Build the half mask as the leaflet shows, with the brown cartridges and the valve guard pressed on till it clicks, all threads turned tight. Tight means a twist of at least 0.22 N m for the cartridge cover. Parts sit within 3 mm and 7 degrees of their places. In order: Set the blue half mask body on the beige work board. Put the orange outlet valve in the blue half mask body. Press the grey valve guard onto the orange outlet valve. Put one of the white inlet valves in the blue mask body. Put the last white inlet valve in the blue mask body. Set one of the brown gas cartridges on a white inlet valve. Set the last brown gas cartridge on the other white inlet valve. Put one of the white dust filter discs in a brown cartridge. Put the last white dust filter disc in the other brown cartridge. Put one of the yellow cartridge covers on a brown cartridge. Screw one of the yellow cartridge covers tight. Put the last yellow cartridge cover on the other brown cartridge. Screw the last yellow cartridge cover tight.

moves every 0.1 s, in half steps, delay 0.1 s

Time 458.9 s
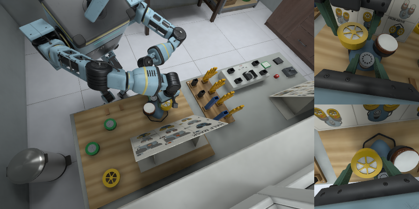C564 R529687342500600500408500460082e454619337 L513692351529564429408500461042e546659449

R500502500499608498500
R500502500499608498500
R500502500499594498500
R500502500499572498500e502488506
R500502500499544498500
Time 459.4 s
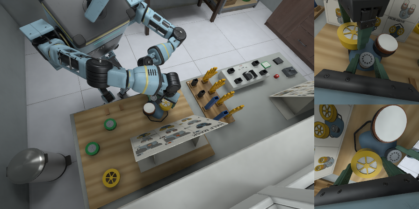C564 R529688342500600500416500554082e454617338 L513692351529564429408500462042e546659449

hold
R502500499
R502500499500504500500
hold
hold
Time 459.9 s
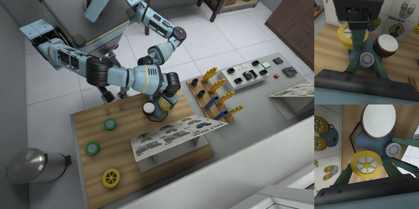C564 R529688342500600500427500569082e454616339 L513692351529564429408500462042e546659450

R500500500499502498514
hold
R499500498500502500500
hold
R500492500
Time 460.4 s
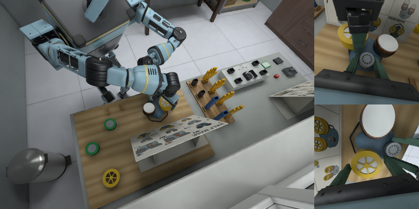C564 R529688342500600499428501570096e454615338 L513692351530564429408500461042e546659449

R500476500
R483462489500494500500
R457456472500486500500
R434466457500480500500
R420492450501476502500
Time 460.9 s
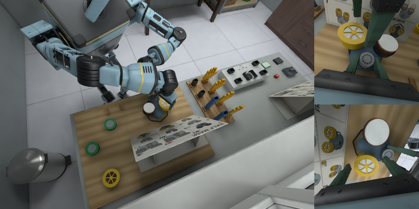C564 R523679338501600499424501565096e449609334 L513692351529564429408500461042e546659449

R412508446501472502503
R412512444503472501500
R410512445501472502500
R409514443500472500500e420490450
R412512444500472500500
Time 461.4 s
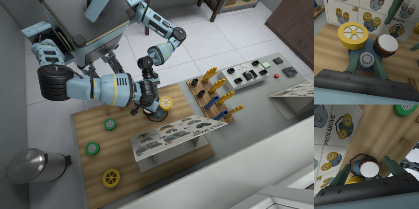C564 R498682324500600499409501542099e428604316 L513692351530564429408500461042e546659449

R412512444501472502500e411512453
R412512446501472502500e412528455
R413512444501470502500
R417512436500464500500
R425512430500456500500
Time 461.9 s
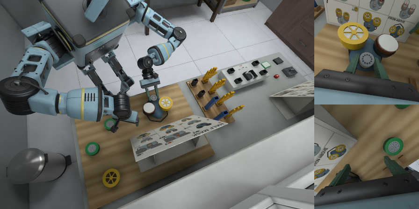C564 R474685308501600500401501515099e403607304 L513692351530564429408500461042e546659449

R434512420501444502500
R446510412501432502500
R462508410498426501500
R477506408498420501500e479544491
R488504410500418500500e499544492
